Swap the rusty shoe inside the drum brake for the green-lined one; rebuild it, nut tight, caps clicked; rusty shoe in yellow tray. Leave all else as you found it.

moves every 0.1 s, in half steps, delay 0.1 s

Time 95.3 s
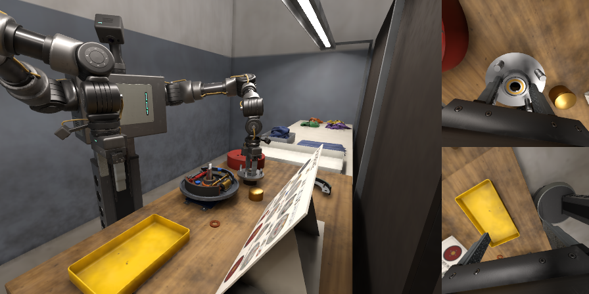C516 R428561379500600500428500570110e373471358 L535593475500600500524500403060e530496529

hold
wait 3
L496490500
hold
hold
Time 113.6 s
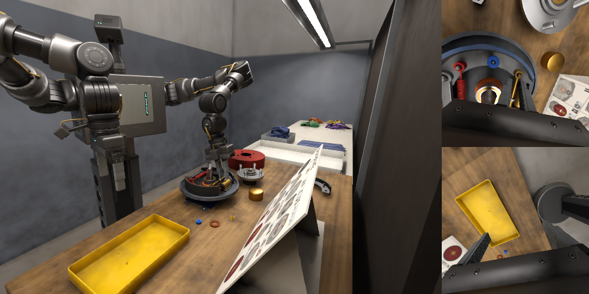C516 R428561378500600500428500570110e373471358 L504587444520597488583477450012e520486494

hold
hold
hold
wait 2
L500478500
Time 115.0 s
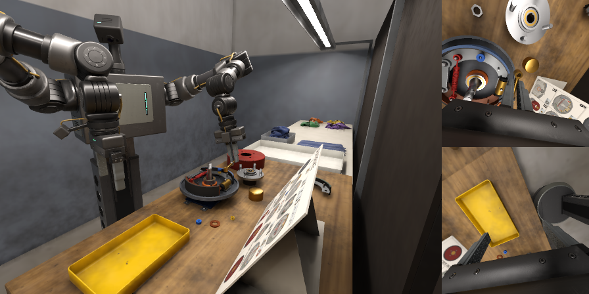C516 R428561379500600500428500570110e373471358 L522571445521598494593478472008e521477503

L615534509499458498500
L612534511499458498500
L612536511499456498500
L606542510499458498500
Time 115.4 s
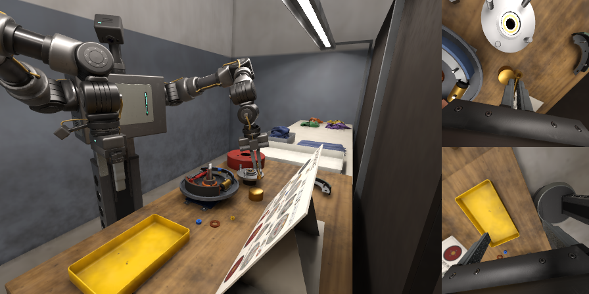C516 R428561379500600500428500570110e373471358 L545578447522598500598478501008e523485502

L599550510501462497500
L575562506501472497500
L549574502499482498500
L524578501499490498500
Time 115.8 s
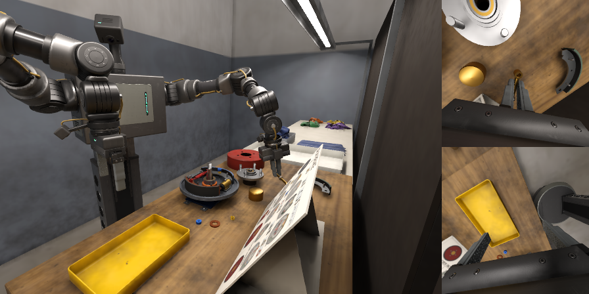C516 R428561378500600500428500570110e373471358 L561591448521598505595478522008e523497496

L510576501
L502564499
L499548498
L497526499
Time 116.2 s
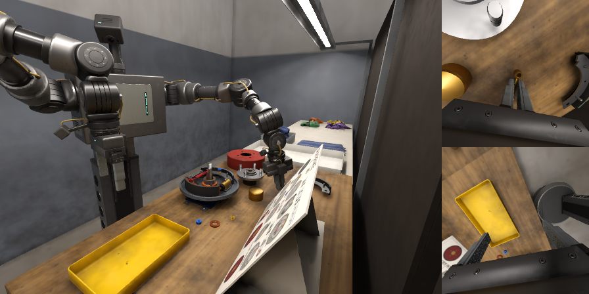C516 R428561379500600500428500570110e373471358 L563603449522597505595478523008e522507493

hold
hold
L500502500
hold
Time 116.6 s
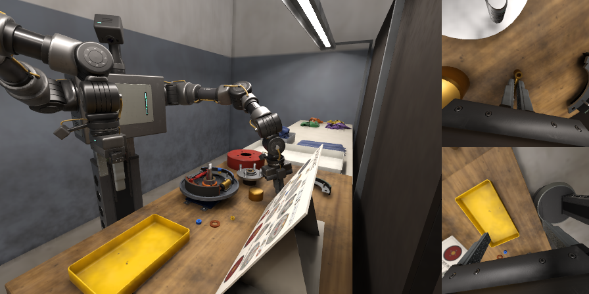C516 R428561379500600500428500570110e373471358 L563605449522597505595478523008e522508493

hold
L500502500500500500510
L500502500500500500508
hold
hold
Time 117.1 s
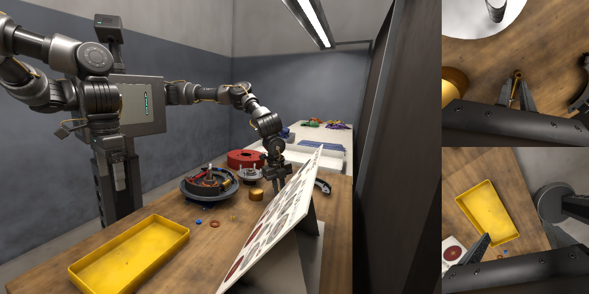C516 R428561379500600500428500570110e373471358 L563605449522597505595478523016e522508493

L497490499
L497472499
L494446499
L493424500
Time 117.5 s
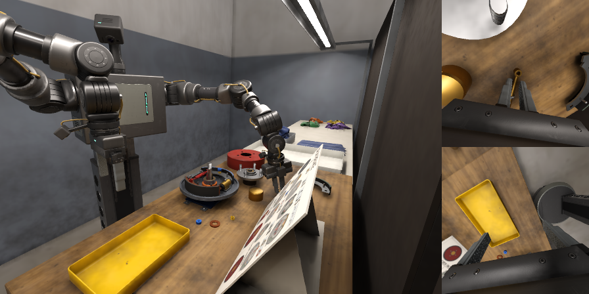C516 R428561378500600500428500570110e373471358 L562600448522597505595477523016e523504494

L478416500498506504500
L455422500498514511500
L426440500498522516504
L403464501499528520500
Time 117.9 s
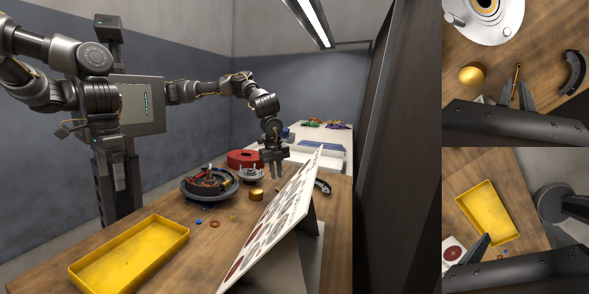C516 R428561379500600500428500570110e373471358 L551583448515599502598484513016e524493500

L387480502499532524500
L382486502500534526500
L381488503500534526500e502484518
L381488503502534525500
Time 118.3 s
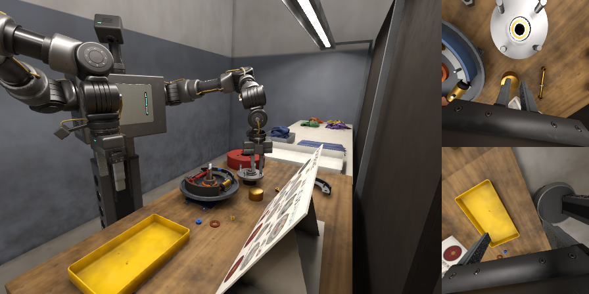C516 R428561378500600500428500570110e373471358 L531581449501600500600499493020e525490506

L381486503505534526500
L382486505505534526500
L382486505507534526500
L382486505509534525500
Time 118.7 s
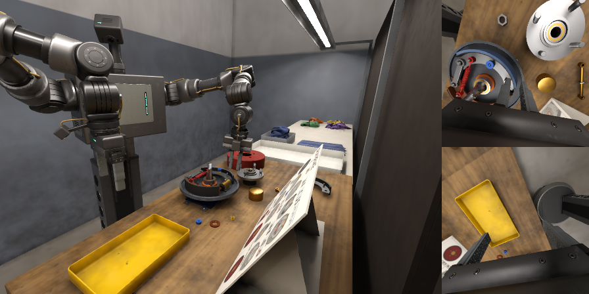C516 R428561378500600500428500570110e373471358 L508578450485599504594515470020e524488505

L387486506510534522500e486492464
L396488508509530521500
L418496505509524518500
L447512503506516513500
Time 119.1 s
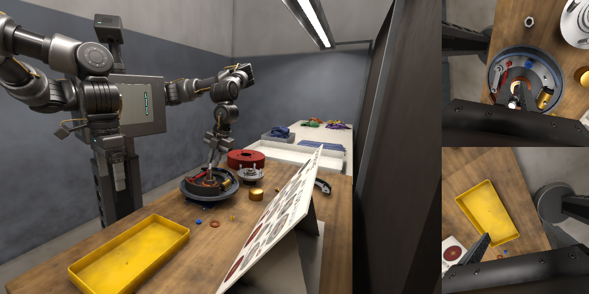C516 R427561378500600500428500570110e373471358 L486576452474595516582531452020e522487497

L475518502
hold
hold
hold
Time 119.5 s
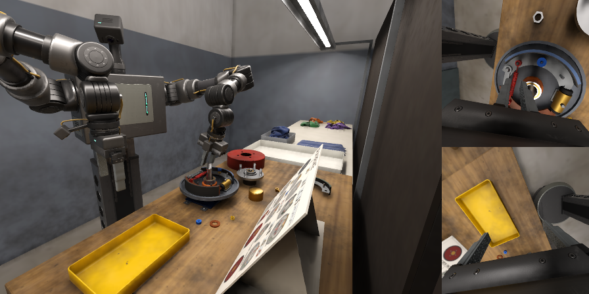C516 R428561378500600500428500570110e373471358 L485578452472595517581532451020e521489496

hold
L496512500
L493526504501500502500
L490534506
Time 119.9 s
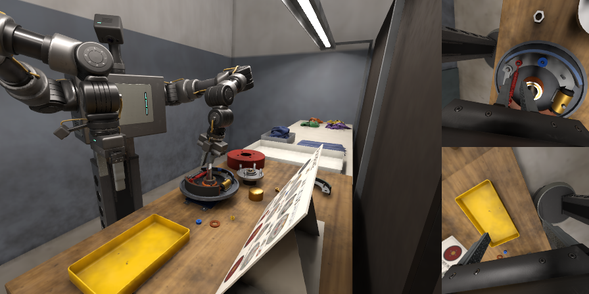C516 R428561378500600500428500570110e373471358 L483581452472594517581533451020e522491495

L490534506
L490530506
L492524505
L495514503
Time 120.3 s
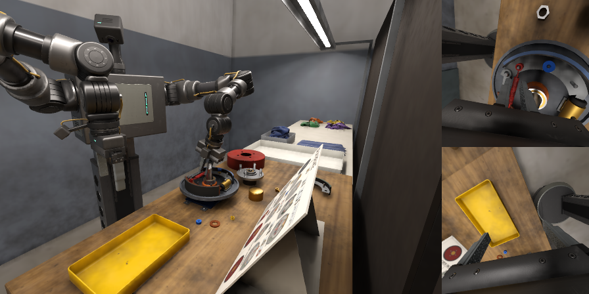C516 R428561378500600500428500570110e373471358 L482586453472594517581533451020e522496494

hold
L498502501500502500480
hold
hold
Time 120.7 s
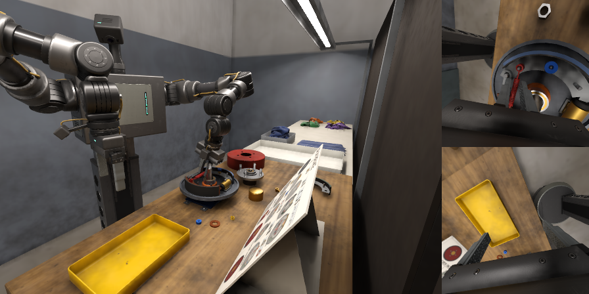C516 R428561378500600500428500570110e373471358 L482587453472594517580533451011e522496494

L500502500
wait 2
L500478500
L500454500
L500426500e494442513
